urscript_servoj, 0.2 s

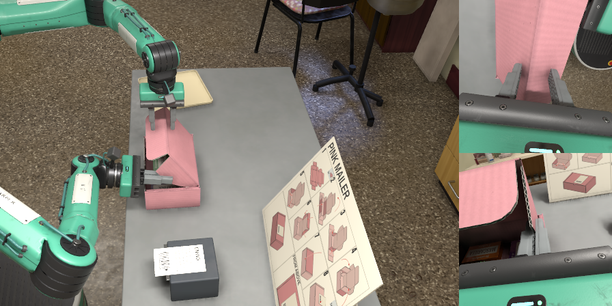R joints 68 40 -105 123 -21 -91 105, 595 -157 901, 98 -8 -16, -9 -100 -1, 2. L joints 91 12 -85 84 91 -95 -22, 597 -34 984, -1 0 -100, -100 7 1, 41. Torso joints 597. Base. Camera 512 -1129 1847, 18 73 -66, 98 -20 5
servoj([1.1941, 0.7063, -1.8360, 2.1493, -0.3695, -1.5935, 1.8368]) # right
rq_move(251) # right
servoj([1.5818, 0.2051, -1.4904, 1.4662, 1.5852, -1.6565, -0.3797]) # left
rq_move(160) # left
set_torso([0.597])
set_base([0.000, 0.000, 0.0000])

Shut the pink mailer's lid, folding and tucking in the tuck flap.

servoj([1.1995, 0.7071, -1.8275, 2.1529, -0.3347, -1.5880, 1.8264]) # right
rq_move(255) # right
servoj([1.5803, 0.2297, -1.5158, 1.5480, 1.4799, -1.5923, -0.3276]) # left
rq_move(166) # left
set_base([0.000, 0.000, 0.0003])
